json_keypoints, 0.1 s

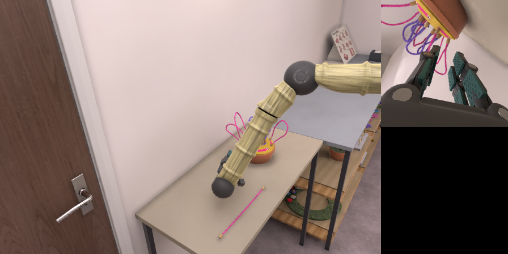R 823 -80 105, 31 -95 -4, 83 29 -48, 28. Base. Camera 282 865 847, 56 -68 -48, -79 -61 -8
{"arm": {"points": [786.4, 34.6, 109.5, 803.7, -86.4, 116.3, 843.2, -72.6, 93.5]}, "base": [0.0, 0.0, 0.000]}

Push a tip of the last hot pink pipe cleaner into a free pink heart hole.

{"arm": {"points": [774.7, 49.0, 140.0, 785.5, -74.2, 136.5, 836.2, -54.3, 111.0]}}
